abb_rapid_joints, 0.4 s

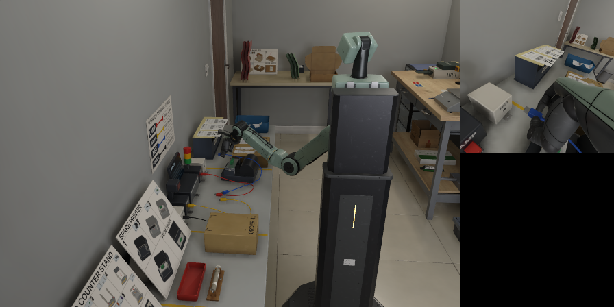R joints -62 37 81 -16 -80 57, 464 648 112, -8 38 -92, 99 16 -2, 3, tips 24 39 129, 24 68 131, 8 54 75, -14 52 67. Torso joints 576. Base. Camera -1630 283 1059, 91 14 -40, 14 -99 -3
MoveAbsJ [-61.7,37.3,81.0,-16.5,-79.8,57.4], vmax, fine, tool0;
g_MoveTo 3.3;
Set_thumb [24.1,38.9,129.4];
Set_index [24.3,68.3,131.3];
Set_middle [8.3,54.2,75.3];
Set_ring [-13.6,52.1,67.1];
Set_torso [576.5];
Set_base [0.0,0.0,0.0];

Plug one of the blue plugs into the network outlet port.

MoveAbsJ [-61.3,37.1,80.7,-15.9,-78.3,57.2], vmax, fine, tool0;
g_MoveTo 0.5;
Set_thumb [26.1,55.9,120.4];
Set_index [27.3,53.3,121.3];
Set_middle [8.3,54.2,74.3];
Set_ring [-13.6,52.1,66.1];
Set_base [0.1,0.0,0.0];
